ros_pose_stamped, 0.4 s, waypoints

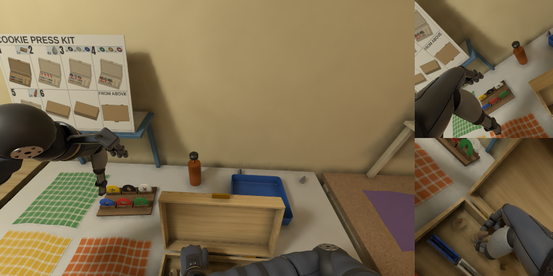R 308 59 45, -1 0 -100, 98 17 0, 10, tips 17 28 124, 16 61 125, 7 45 62, -10 43 56, -22 42 51. L 427 242 354, 0 0 -100, -100 0 0, 96, tips 15 12 123, 21 -106 124, 4 -106 125, -12 -107 122, -28 -104 102. Base. Head 1 38. Camera 136 2 688, 79 2 -62, 3 -100 0
right_pose: {position: {x: 0.3081, y: 0.0592, z: 0.0449}, orientation: {x: -0.642, y: -0.766, z: 0.001, w: 0.003}}
right_gripper: {position: 0.0099}
right_thumb: {thumb_x: 0.0172, thumb_y: 0.0284, thumb_z: 0.1238}
right_index: {index_x: 0.0162, index_y: 0.0614, index_z: 0.1249}
right_middle: {middle_x: 0.0067, middle_y: 0.0452, middle_z: 0.0625}
right_ring: {ring_x: -0.0104, ring_y: 0.0431, ring_z: 0.0557}
right_little: {little_x: -0.0219, little_y: 0.0415, little_z: 0.0511}
left_pose: {position: {x: 0.4270, y: 0.2418, z: 0.3535}, orientation: {x: 0.707, y: -0.707, z: 0.000, w: 0.000}}
left_gripper: {position: 0.0960}
left_thumb: {thumb_x: 0.0151, thumb_y: 0.0120, thumb_z: 0.1231}
left_index: {index_x: 0.0211, index_y: -0.1057, index_z: 0.1242}
left_middle: {middle_x: 0.0040, middle_y: -0.1062, middle_z: 0.1253}
left_ring: {ring_x: -0.0125, ring_y: -0.1069, ring_z: 0.1215}
left_little: {little_x: -0.0281, little_y: -0.1044, little_z: 0.1022}
base: {forward: 0.0000, left: 0.0000, turn_left: 0.000}
head: {pan: 0.026, tilt: 0.667}

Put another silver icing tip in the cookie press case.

right_pose: {position: {x: 0.3084, y: 0.0594, z: 0.0342}, orientation: {x: -0.642, y: -0.766, z: 0.000, w: 0.003}}
right_gripper: {position: 0.0000}
right_thumb: {thumb_x: 0.0188, thumb_y: 0.0454, thumb_z: 0.1188}
right_index: {index_x: 0.0182, index_y: 0.0467, index_z: 0.1196}
right_ring: {ring_x: -0.0107, ring_y: 0.0435, ring_z: 0.0555}
right_little: {little_x: -0.0213, little_y: 0.0410, little_z: 0.0516}
left_pose: {position: {x: 0.4268, y: 0.2416, z: 0.3536}, orientation: {x: 0.707, y: -0.707, z: 0.000, w: 0.000}}
